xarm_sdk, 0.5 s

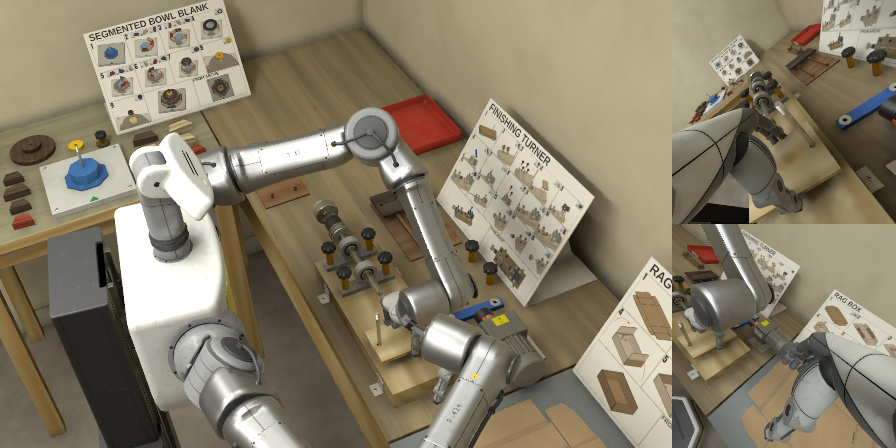R 478 -265 247, -22 12 -97, 89 44 -15, 89, tips 10 -2 134, 25 103 136, 6 104 135, -12 104 131. L 469 7 78, 0 1 -100, 15 -99 -1, 84, tips 11 -2 134, 26 -102 136, 7 -103 136, -11 -46 60. Base. Camera 127 -1173 1492, 14 73 -66, 96 -26 -9
right.set_servo_cartesian([477.7, -264.7, 247.0, -171.5, -11.5, 114.4])
right.set_gripper_position(730)
right.move_thumb(10.1, -1.5, 133.9)
right.move_index(24.8, 103.4, 135.6)
right.move_middle(6.2, 104.1, 135.4)
right.move_ring(-11.7, 104.2, 131.2)
left.set_servo_cartesian([468.6, 6.6, 78.0, -179.4, 0.0, 8.5])
left.set_gripper_position(687)
left.move_thumb(10.7, -2.5, 134.4)
left.move_index(26.1, -102.3, 135.8)
left.move_middle(7.0, -102.7, 135.5)
left.move_ring(-11.1, -46.3, 60.2)
base.move(0.0, 0.0, 0.0)

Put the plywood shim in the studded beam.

right.set_servo_cartesian([477.4, -264.7, 247.1, -171.5, -11.5, 114.4])
right.move_thumb(10.2, -2.3, 133.8)
right.move_index(24.8, 103.9, 135.6)
right.move_middle(6.2, 104.6, 135.4)
right.move_ring(-11.6, 104.5, 131.1)
left.set_servo_cartesian([468.3, 6.7, 63.9, -179.5, 0.0, 8.5])
left.set_gripper_position(564)
left.move_thumb(11.2, -28.9, 132.8)
left.move_index(24.9, -88.7, 136.8)
left.move_middle(6.1, -88.1, 134.9)
left.move_ring(-11.1, -45.9, 60.3)
base.move(-0.1, 0.0, 0.0)
